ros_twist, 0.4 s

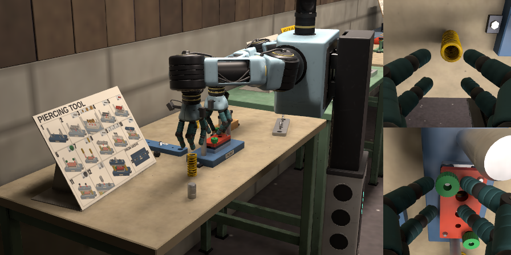R 375 -95 86, 0 0 -100, -99 13 0, 26, tips 19 -21 131, 19 21 131, -19 20 130, -19 -19 130. L 366 158 119, -1 0 -100, -16 -99 0, 33, tips 19 25 131, 19 -25 131, -19 -25 131, -19 25 131. Base. Camera -237 1608 665, 37 -88 -30, -92 -38 -1

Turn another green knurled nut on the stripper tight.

right_twist: {linear: {x: -0.016, y: -0.005, z: 0.000}, angular: {x: 0.00, y: 0.00, z: 0.82}}
right_gripper: {position: 0.006}
right_thumb: {thumb_x: 0.000, thumb_y: 0.013, thumb_z: 0.000}
right_index: {index_x: 0.000, index_y: -0.013, index_z: 0.001}
right_middle: {middle_x: 0.000, middle_y: -0.010, middle_z: 0.000}
right_ring: {ring_x: 0.000, ring_y: 0.009, ring_z: 0.000}
left_twist: {linear: {x: 0.000, y: 0.000, z: 0.000}, angular: {x: 0.00, y: 0.00, z: 0.00}}
left_gripper: {position: 0.034}
left_thumb: {thumb_x: 0.000, thumb_y: 0.000, thumb_z: 0.000}
left_index: {index_x: 0.000, index_y: 0.000, index_z: 0.000}
left_middle: {middle_x: 0.000, middle_y: 0.000, middle_z: 0.000}
left_ring: {ring_x: 0.000, ring_y: 0.000, ring_z: 0.000}
cmd_vel: {linear: {x: 0.000, y: 0.000}, angular: {z: 0.000}}
